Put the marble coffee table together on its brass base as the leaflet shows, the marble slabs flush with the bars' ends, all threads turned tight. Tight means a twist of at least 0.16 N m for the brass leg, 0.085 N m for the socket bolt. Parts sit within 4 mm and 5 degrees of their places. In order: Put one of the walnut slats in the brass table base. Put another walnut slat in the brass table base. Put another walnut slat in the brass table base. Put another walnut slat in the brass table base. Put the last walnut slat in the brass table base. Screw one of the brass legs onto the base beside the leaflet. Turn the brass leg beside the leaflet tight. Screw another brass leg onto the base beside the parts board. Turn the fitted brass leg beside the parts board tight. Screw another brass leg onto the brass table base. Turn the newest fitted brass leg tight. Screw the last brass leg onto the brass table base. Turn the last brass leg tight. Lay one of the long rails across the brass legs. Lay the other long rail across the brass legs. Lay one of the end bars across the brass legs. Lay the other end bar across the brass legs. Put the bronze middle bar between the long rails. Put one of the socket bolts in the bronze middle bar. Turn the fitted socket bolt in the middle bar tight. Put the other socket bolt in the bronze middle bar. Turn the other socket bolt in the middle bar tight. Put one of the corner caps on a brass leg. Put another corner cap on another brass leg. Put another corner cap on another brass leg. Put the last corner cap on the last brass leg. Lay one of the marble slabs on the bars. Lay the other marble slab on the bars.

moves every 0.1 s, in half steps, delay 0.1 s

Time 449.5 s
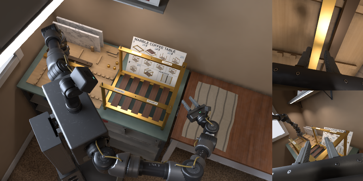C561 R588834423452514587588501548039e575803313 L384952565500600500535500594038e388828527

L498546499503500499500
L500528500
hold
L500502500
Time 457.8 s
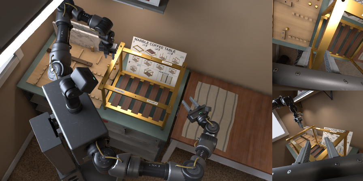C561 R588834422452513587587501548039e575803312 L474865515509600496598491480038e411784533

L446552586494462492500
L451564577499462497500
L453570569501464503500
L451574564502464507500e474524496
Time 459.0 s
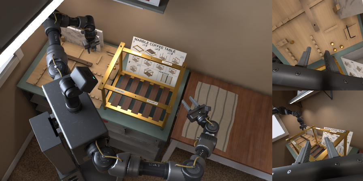C561 R588834423452514587588501548039e575803313 L439905554496600505586501551038e393804532

Re500498500 L419566546509466511500e494530498
L415562545510466509500e491532495
L412560542510466509500
L412558540510466509500
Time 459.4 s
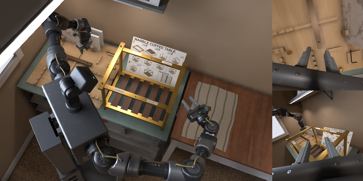C561 R588834423452514587588501548039e575802313 L422919564487599508570503571038e393809532

L413558538510468509500
L411556537510468509500
L409558537510468509500
L410558535510468509500
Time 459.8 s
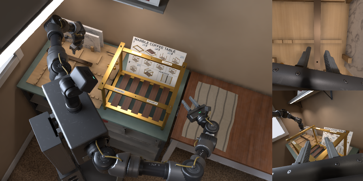C561 R588834423452514587588501548039e575802313 L402932573477597510549502587038e396817532

L415558532510472507500
L438556525509480505500
L462552515505488504500
L488532505
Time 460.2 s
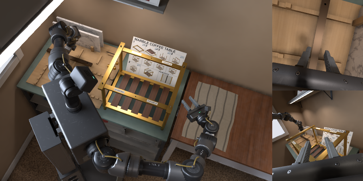C561 R587834423452514587588501548039e575802313 L388944578472595511536500593038e402829530

L497512501
hold
hold
hold
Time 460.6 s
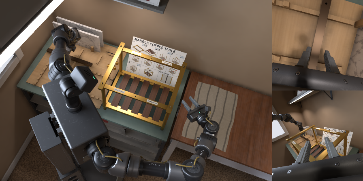C561 R588834423452514587588501548039e575802313 L388945578471595511535499594038e403831530

hold
L500500500
L499500502
hold
hold
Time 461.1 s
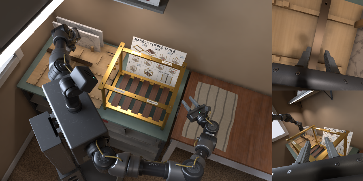C561 R588834423452514587588501548039e575802313 L388945578471595512535499594038e403831530

hold
L498518499
L499538497
L501556496
L501560498
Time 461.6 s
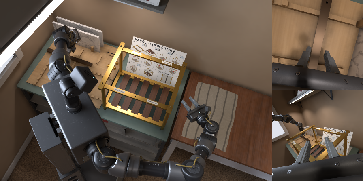C561 R588834423452514587588501548039e575802313 L388950578471595511535499594038e406838528

L500552500500500500500
L500536500
L501520498500500500500
hold
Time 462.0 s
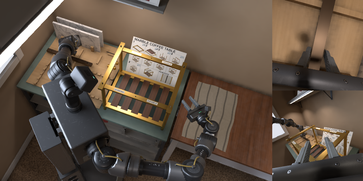C561 R588834423452514587588501548039e575802313 L388959578471595511535500594038e411850523

hold
L499498502500500500462
hold
L499500502
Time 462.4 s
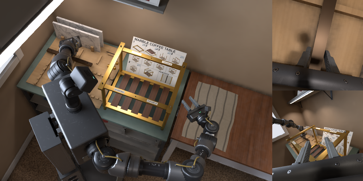C561 R588834423452514587588501548039e575802313 L388960578471595511535500594030e412851522

hold
hold
hold
L498476499
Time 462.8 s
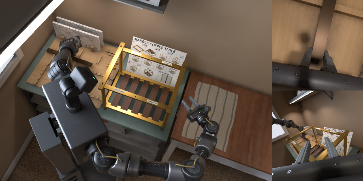C561 R588834423452514587588501548039e575802313 L388960578471595511535500594030e412852522

L500448500
L506414502500502500500
L523394494499506497500
L543390490495514496500
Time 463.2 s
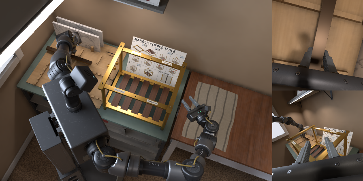C561 R587834423452514587587501548039e575802313 L389949578471595511537500593030e403831530

L565404487493520496500
L579414487494524494500
L583418488494526494500
L582418486492528493500
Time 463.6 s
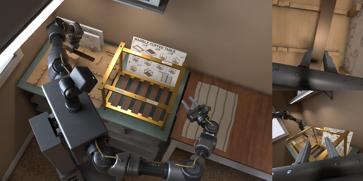C561 R588834423452514587588501548039e575802313 L402930576476596512550502587030e396817532

L583418484492528491500
L581418481494528492500
L583418482496528492500
L586418480497528491500
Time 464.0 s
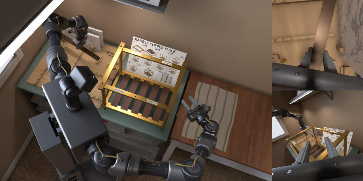C561 R587834423452514587587501548039e575802313 L418914573483598512566502575030e392810532

Re500502500 L588420481495530488500e501470503
L586420479495532488500
L587420477496532486500
L586420472498534485500
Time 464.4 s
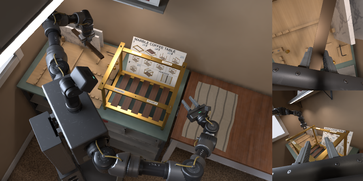C561 R588834423452514587587501548039e575803313 L435898569493599512581498558030e392804532

L585422470498534485500
L584424465500532485500
L585426461500532485500
L585428455502532486500
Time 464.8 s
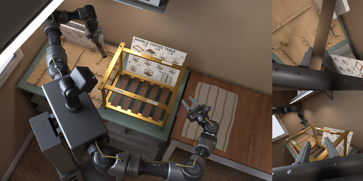C561 R588834423452514587587501548039e575803313 L450885563505599511591491541030e393802532

L582432450504528489500
L584436446505526491500
L583442442506524494500e548462507
L584446438508522496500e557444505
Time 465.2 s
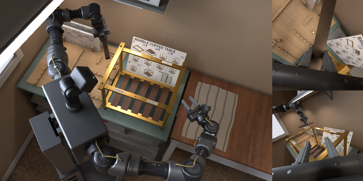C561 R588834423452514587587501548039e575803313 L467872554515598512596482521030e398798533

L583448434509520499500e566432502
L580456431508520500500e574434498
L579460428508520500500e580438493
L578468424510520503500e593446489
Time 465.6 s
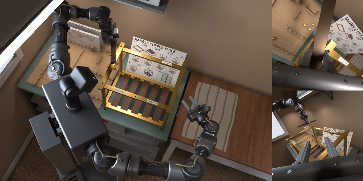C561 R588834423452514587587501548039e575803313 L484862541519597515598480505030e411786534

L577474421509518505500e601452483
L575486421508518507500e609448473
L578490417508518507500e613452466
L574498418508516507500e616462458
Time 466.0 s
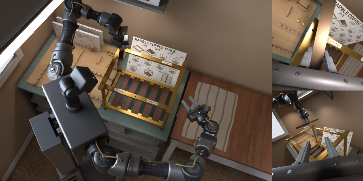C561 R588834423452514587587501548039e575803313 L501858523517597519598485490030e438773528

L572504416508516507500e615476454
L570510415508516507500e617484446
L570512415508516507500e615492441
L570516415508516509500e613496432
